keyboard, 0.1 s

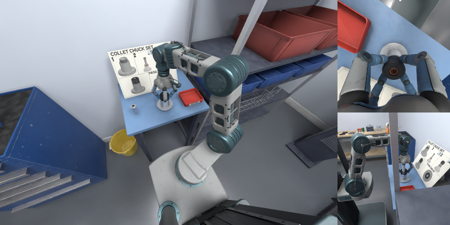R -26 511 493, 0 100 0, -99 0 -11, 50, tips 0 -34 156, 34 0 157, 0 35 157, -35 0 157. Camera 605, 0 81 58, 100 0 0

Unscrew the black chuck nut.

> q13 x15
